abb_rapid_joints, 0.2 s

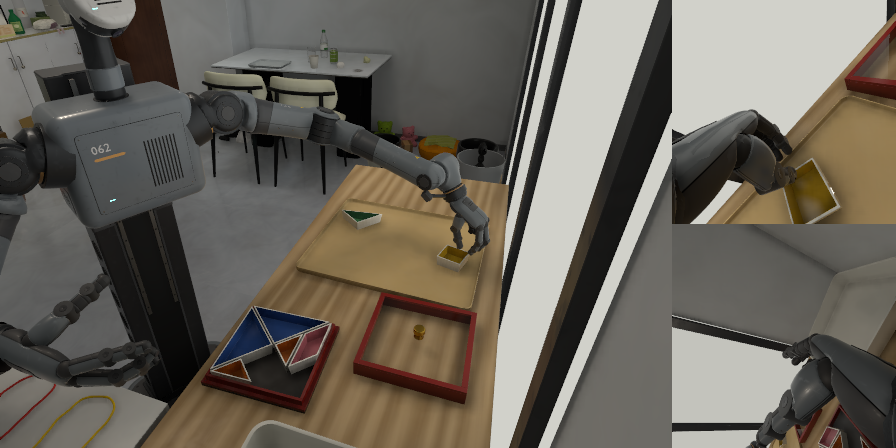R joints 8 35 11 101 -76 59 -125, 552 -194 373, 5 98 17, 92 3 -39, 96, tips 17 -13 122, 29 106 123, 6 107 125, -18 107 121. L joints 11 72 -17 72 75 -42 3, 553 637 75, 0 -3 -100, -98 -20 0, 18, tips 16 -30 123, 25 -64 125, 6 -64 124, -13 -40 66. Torso joints 669. Base. Camera 1044 -256 766, -64 56 -54, 67 74 -2
T_ROB_R: MoveAbsJ [7.6,34.8,10.6,101.4,-76.0,59.3,-125.2], vmax, fine, tool0;
T_ROB_R: g_MoveTo 96.0;
T_ROB_R: Set_thumb [16.8,-12.7,121.9];
T_ROB_R: Set_index [29.1,106.0,123.5];
T_ROB_R: Set_middle [5.6,107.0,124.6];
T_ROB_R: Set_ring [-18.0,106.8,121.1];
T_ROB_L: MoveAbsJ [10.5,72.1,-16.9,71.7,75.4,-42.0,2.6], vmax, fine, tool0;
T_ROB_L: g_MoveTo 17.6;
T_ROB_L: Set_thumb [16.5,-29.7,123.2];
T_ROB_L: Set_index [25.0,-64.0,124.7];
T_ROB_L: Set_middle [5.6,-63.7,124.1];
T_ROB_L: Set_ring [-13.1,-39.9,66.4];
Set_torso [669.1];
Set_base [0.0,0.0,0.0];

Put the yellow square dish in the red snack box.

T_ROB_R: MoveAbsJ [7.6,34.7,10.6,101.4,-76.0,59.3,-125.3], vmax, fine, tool0;
T_ROB_L: MoveAbsJ [10.8,71.7,-17.3,71.0,74.5,-41.5,2.8], vmax, fine, tool0;
T_ROB_L: g_MoveTo 18.0;
T_ROB_L: Set_thumb [16.5,-29.3,123.2];
T_ROB_L: Set_index [25.3,-64.2,124.7];
T_ROB_L: Set_middle [5.6,-63.7,124.0];
T_ROB_L: Set_ring [-13.3,-40.1,66.1];
